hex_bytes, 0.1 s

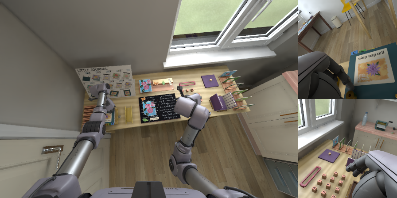R 234 571 237, -8 90 42, 98 0 17, 96, tips 15 -12 123, 26 105 124, 5 106 125, -16 106 122, -40 102 103. L -327 835 229, 0 100 0, -58 0 82, 7, tips 14 -30 123, 22 -60 125, 5 -44 64, -12 -42 56, -28 -39 51. Base. Camera 1722, 0 93 37, 100 0 0

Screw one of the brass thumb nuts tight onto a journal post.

800800800800800800000800800800800800800800800800800800800800800800800800800800800800E35800800800800800800800800800800800800800800800800800800
